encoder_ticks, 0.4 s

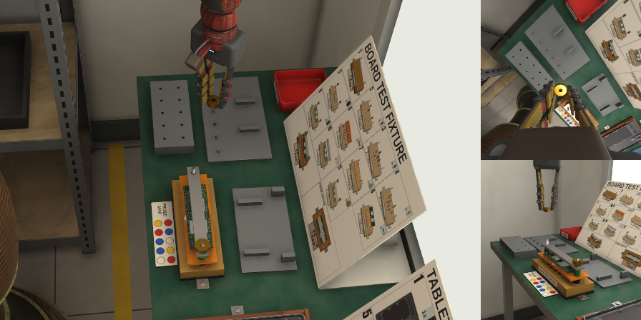R joints 14 21 31 85 1 42 -37, 615 -137 191, 0 1 -100, 39 -92 -1, 25. Torso joints 266. Camera -51 -949 1386, 41 44 -80, 79 -61 7
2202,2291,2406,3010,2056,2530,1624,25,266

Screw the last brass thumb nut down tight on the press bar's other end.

2246,2240,2423,3066,2051,2513,1383,0,266
